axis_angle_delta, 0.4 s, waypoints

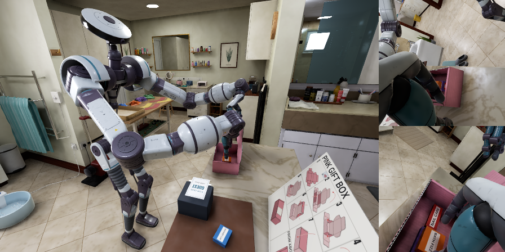R 721 17 90, 0 0 -100, -11 99 0, 35, tips 21 20 153, 21 96 154, 8 55 90. L 737 308 180, 38 -30 -87, 63 78 0, 17, tips 21 -32 153, 23 -84 155, 9 -54 93. Base. Camera 835 -812 585, -34 86 -38, 93 36 -3

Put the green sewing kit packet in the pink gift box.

right position: -0.1 -6.9 3.9; rotation: 0.03 0.03 -1.00 14.3; gripper: 3.6; thumb: 0.0 -0.1 0.0; index: 0.0 0.1 0.0; middle: 0.0 0.0 0.3
left position: -0.1 0.0 -0.1; gripper: 1.7; thumb: 0.0 0.0 0.0; index: 0.0 0.1 0.0; middle: 0.0 0.0 0.0
base: 0.0 0.0 0.0
